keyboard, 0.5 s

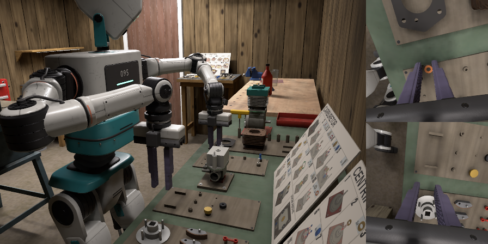R -70 385 732, 0 100 0, 93 0 -36, 30. L 121 468 1161, 1 100 0, 90 -1 -44, 21. Base. Camera 480, -1 28 96, 100 3 0

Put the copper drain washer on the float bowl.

L> a28 w14
